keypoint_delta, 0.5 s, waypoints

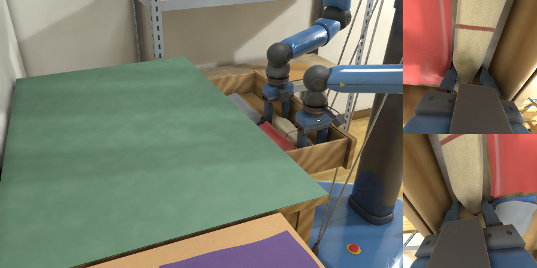R 251 600 1142, 6 100 2, -94 7 -34, 52. L 321 606 949, 6 100 2, 94 -7 34, 54. Base. Camera 1312, -1 50 86, 100 2 0

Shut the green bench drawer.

R497491499500501500500501500 L498490498 B500500500
